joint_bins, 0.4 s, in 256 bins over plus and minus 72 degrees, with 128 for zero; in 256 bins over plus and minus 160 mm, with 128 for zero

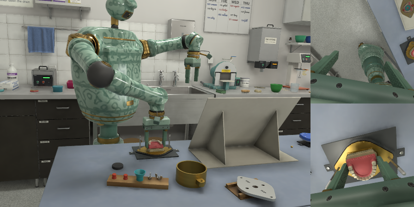R joints 76 33 -106 105 -136 83 -81, 385 -132 41, 0 0 -100, -71 -70 0, 67. L joints 114 56 -103 121 136 -107 97, 383 240 296, 0 0 -100, 0 -100 0, 110. Torso joints 426. Base. Camera 910 -1039 443, -50 84 -20, 86 51 4

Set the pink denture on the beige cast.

128 128 128 128 128 128 128 185 128 128 128 128 128 128 128 255 128 128 128 128
